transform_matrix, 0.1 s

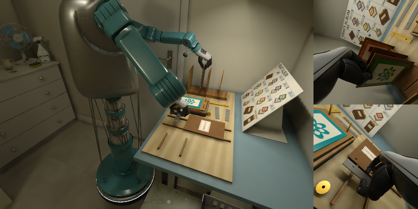R 315 -247 46, 0 0 -100, 74 -67 0, 9, tips 18 30 107, 18 63 108, 6 45 63. L 618 15 203, 30 30 -91, -73 68 -2, 0, tips 16 -40 124, 21 -52 126, 5 -53 125. Base. Camera -18 -857 540, 27 81 -52, 95 -32 -1
right matrix: 0.673 0.740 0.002 0.315 0.740 -0.673 0.002 -0.247 0.003 0.000 -1.000 0.046; gripper: 0.009; thumb: 0.018 0.030 0.107; index: 0.018 0.063 0.108; middle: 0.006 0.045 0.063
left matrix: -0.611 -0.732 0.302 0.618 -0.670 0.681 0.296 0.015 -0.422 -0.022 -0.906 0.203; gripper: 0.000; thumb: 0.016 -0.040 0.124; index: 0.021 -0.052 0.126; middle: 0.005 -0.053 0.125
base: 0.000 0.000 0.000

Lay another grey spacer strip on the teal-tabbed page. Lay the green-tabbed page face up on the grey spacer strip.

right matrix: 0.673 0.740 0.002 0.315 0.740 -0.673 0.003 -0.247 0.003 0.000 -1.000 0.055; gripper: 0.000; thumb: 0.018 0.033 0.105; index: 0.019 0.058 0.106
left matrix: -0.611 -0.732 0.301 0.618 -0.670 0.681 0.297 0.015 -0.422 -0.020 -0.906 0.203; thumb: 0.021 -0.079 0.100; index: 0.018 -0.025 0.110; middle: 0.005 -0.041 0.118
